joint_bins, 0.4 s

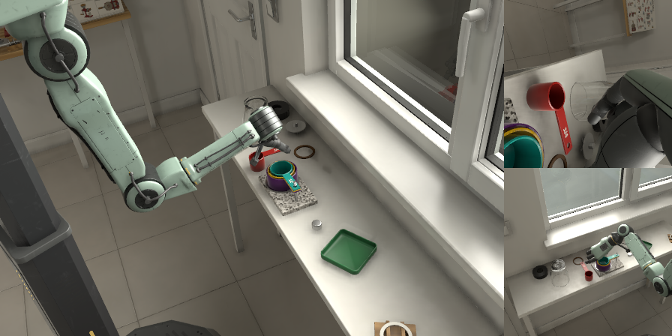R joints 19 5 102 46 -86 -115, 594 -13 112, 61 -1 -79, 2 100 0, 48, tips 20 10 149, 19 102 150, 8 53 89, -13 48 80. Torso joints 729. Base. Camera -228 -990 1064, 46 62 -63, 74 -66 -11

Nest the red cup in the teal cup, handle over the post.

129 133 122 131 120 120 108 128 128 128 128 128 128 128 128 128 128 128 128 128 128 128 128
